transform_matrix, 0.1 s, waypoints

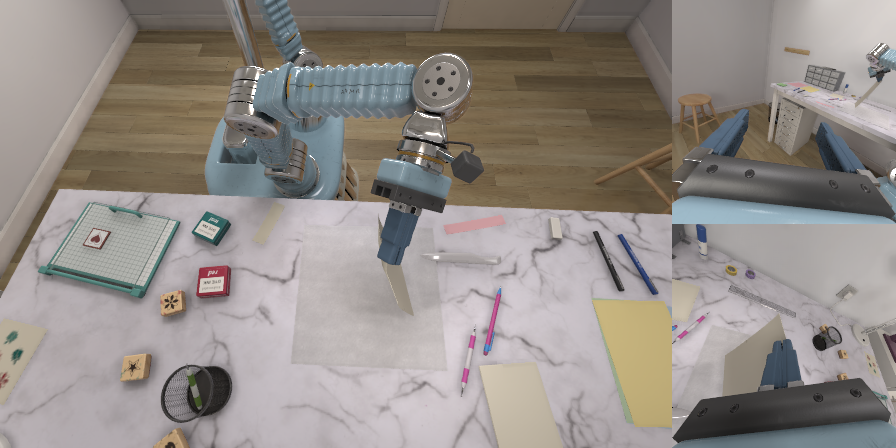R 320 -587 241, -24 -81 -54, -79 -17 59, 1. L 343 292 203, 68 -73 -7, -74 -68 -2, 94. Camera 270 -743 651, -7 43 -90, 100 7 -4
right matrix: 0.566 -0.789 -0.237 0.320 -0.569 -0.166 -0.805 -0.587 0.596 0.591 -0.543 0.241; gripper: 0.001
left matrix: 0.034 -0.737 0.675 0.343 -0.064 -0.676 -0.734 0.292 0.997 -0.018 -0.070 0.203; gripper: 0.094

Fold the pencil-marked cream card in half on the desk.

right matrix: 0.648 -0.694 -0.312 0.331 -0.551 -0.145 -0.822 -0.584 0.525 0.705 -0.477 0.236; gripper: 0.000
left matrix: 0.033 -0.737 0.675 0.342 -0.064 -0.676 -0.734 0.293 0.997 -0.019 -0.070 0.203
